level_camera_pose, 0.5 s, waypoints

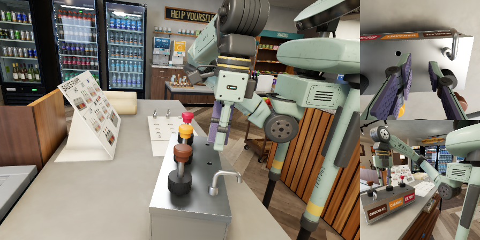R 100 180 398, -3 100 -2, -13 -3 -99, 26. Base. Camera 397, 3 34 94, 100 -8 0
R525545349497600498487497401026 B500500500

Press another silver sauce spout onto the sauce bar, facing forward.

R524546400495600501453499412026
